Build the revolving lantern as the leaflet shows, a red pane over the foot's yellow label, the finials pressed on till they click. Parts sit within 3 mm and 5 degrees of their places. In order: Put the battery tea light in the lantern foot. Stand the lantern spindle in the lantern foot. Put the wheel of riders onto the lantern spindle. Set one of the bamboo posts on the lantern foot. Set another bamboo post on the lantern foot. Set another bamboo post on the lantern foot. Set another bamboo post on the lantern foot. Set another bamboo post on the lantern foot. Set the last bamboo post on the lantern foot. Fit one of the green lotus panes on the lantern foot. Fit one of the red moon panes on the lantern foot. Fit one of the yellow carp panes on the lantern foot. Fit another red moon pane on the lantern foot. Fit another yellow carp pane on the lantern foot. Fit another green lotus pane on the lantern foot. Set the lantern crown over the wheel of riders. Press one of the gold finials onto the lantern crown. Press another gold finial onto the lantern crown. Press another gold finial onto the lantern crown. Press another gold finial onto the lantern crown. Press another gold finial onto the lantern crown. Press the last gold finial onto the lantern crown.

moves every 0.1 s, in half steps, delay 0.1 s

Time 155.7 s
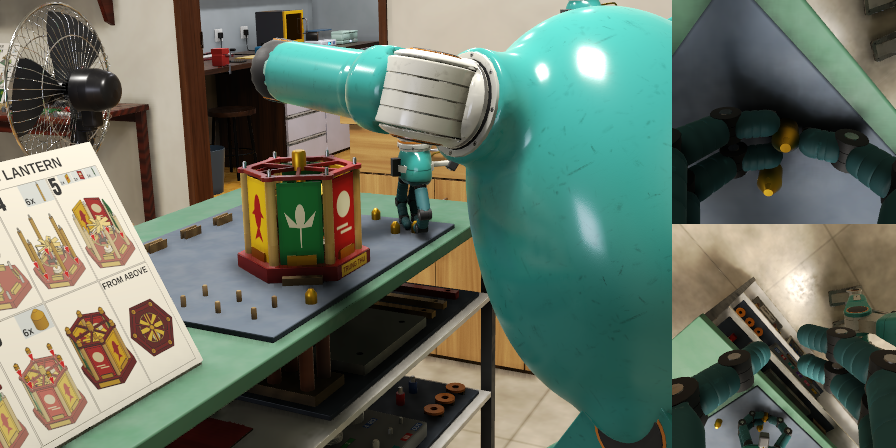C515 R608550660500600500543500410018t500482645i512517646m488517647e678511643 L530608641499600503522503403010t500518630i512489631m488493631e480532589

L501478498t500496498i500503499m500499499
L497458495m500501499
L492440491502500501500t500497499
L481422478i500503499m500502499
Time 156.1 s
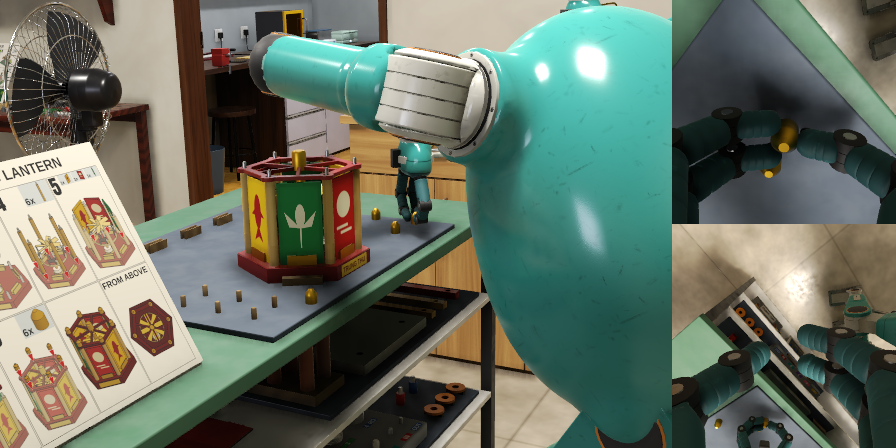C515 R608550660500600500543500410018t500482645i512517646m488517647e678511643 L530603641499600503522503403008t500516629i512490631m488491631e479529588

L471412463e463444460
L462412452500500500500e460438451
L458418444502500501500i500504498e454448443
L455426437t500496498m500503499e452460434
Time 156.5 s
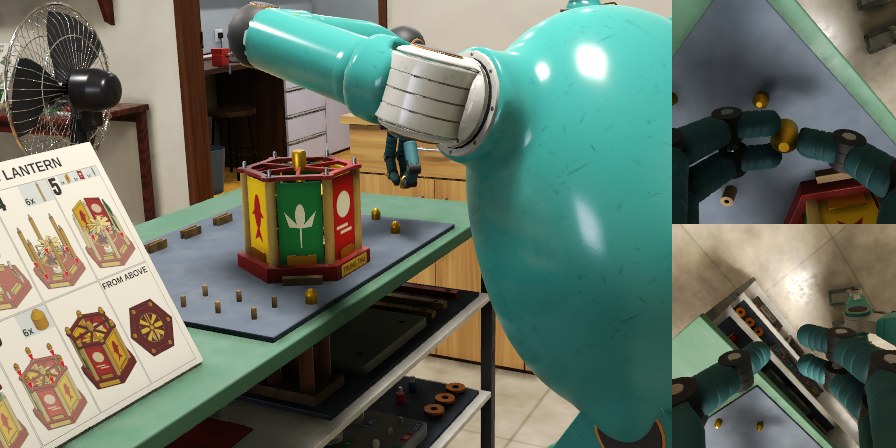C515 R608550660500600500543500410018t500482645i512517646m488517647e678511642 L524585633499600504522505403008t500516630i512490631m488492630e472517580

L454428435e456458429
L451434430499500502500
L450438427
L451452426500500500500
